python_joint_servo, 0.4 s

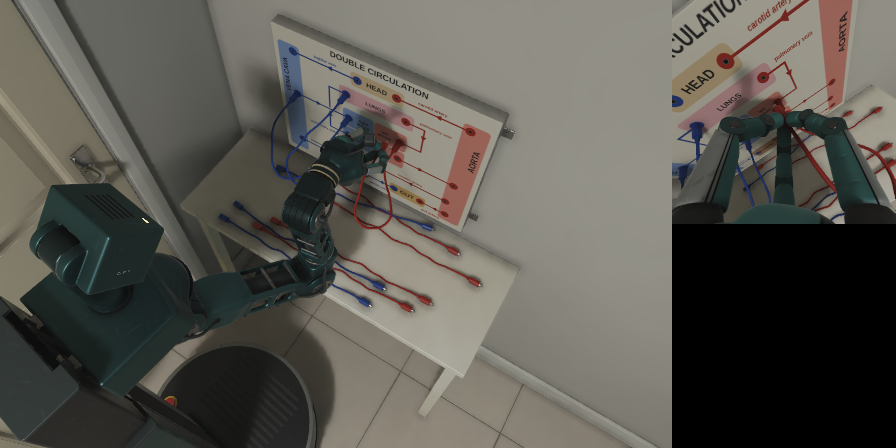R joints 16 51 136 30 -91 154, 590 -72 386, 86 -12 -49, -48 -51 -71, 6, tips 0 -10 150, 10 6 151, -10 6 151. Torso joints 460. Base. Camera 30 -455 1262, 37 33 -87, 64 -76 -2
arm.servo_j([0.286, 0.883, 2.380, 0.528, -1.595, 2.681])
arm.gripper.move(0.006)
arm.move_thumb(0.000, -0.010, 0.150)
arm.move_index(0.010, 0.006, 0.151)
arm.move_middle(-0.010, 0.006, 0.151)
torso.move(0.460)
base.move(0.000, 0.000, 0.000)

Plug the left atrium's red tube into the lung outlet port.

arm.servo_j([0.211, 0.875, 2.255, 0.400, -1.458, 2.615])
arm.gripper.move(0.000)
arm.move_thumb(0.000, -0.008, 0.149)
arm.move_index(0.004, 0.003, 0.148)
arm.move_middle(-0.005, 0.003, 0.148)
